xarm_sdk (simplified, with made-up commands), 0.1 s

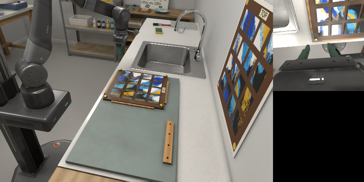R 425 322 151, 0 0 -100, -3 -100 0, 62. Base. Camera 676 -714 642, -11 81 -58, 98 17 5
arm.set_servo_cartesian([425.4, 322.0, 151.2, 180.0, 0.1, -1.5])
arm.set_gripper_position(476)
base.move(0.0, 0.0, 0.0)

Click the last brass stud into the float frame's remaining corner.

arm.set_servo_cartesian([445.7, 286.0, 201.4, 179.8, 0.3, -1.5])
arm.set_gripper_position(712)
base.move(-0.2, 0.0, 0.0)
